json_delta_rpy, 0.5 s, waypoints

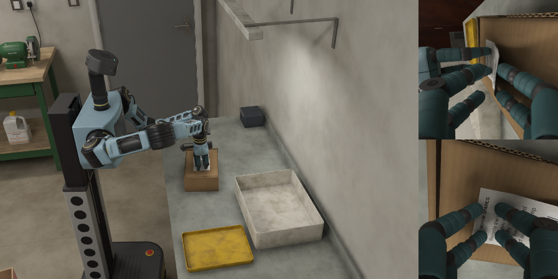R 463 -12 94, 1 1 -100, -22 97 1, 12, tips 19 -13 131, 19 15 131, -19 16 131, -19 -9 130. L 457 83 118, 1 -93 -37, 0 37 -93, 12, tips 18 17 132, 19 -11 130, -19 -11 131, -19 18 132. Base. Camera 522 -1576 1222, -1 85 -53, 100 0 -2

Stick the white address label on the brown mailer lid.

{"right": {"position": {"x": -1.2, "y": -1.0, "z": -9.2}, "rotation": {"roll": -0.8, "pitch": 1.0, "yaw": 0.0}, "grip": 0.10, "thumb": {"thumb_x": 0.0, "thumb_y": -0.4, "thumb_z": 0.2}, "index": {"index_x": 0.0, "index_y": -0.5, "index_z": 0.1}, "middle": {"middle_x": 0.0, "middle_y": 4.2, "middle_z": 3.4}, "ring": {"ring_x": 0.0, "ring_y": -9.6, "ring_z": 3.0}}, "left": {"position": {"x": -0.3, "y": 79.8, "z": 27.7}, "rotation": {"roll": 0.1, "pitch": 0.0, "yaw": 0.1}, "grip": 0.16, "thumb": {"thumb_x": 0.1, "thumb_y": 0.2, "thumb_z": -0.8}, "index": {"index_x": 0.0, "index_y": -6.0, "index_z": 1.0}, "middle": {"middle_x": 0.0, "middle_y": -6.0, "middle_z": 1.0}, "ring": {"ring_x": 0.0, "ring_y": -0.6, "ring_z": -1.1}}, "base": {"forward": 0.0, "left": 0.2, "turn_left": 0.0}}
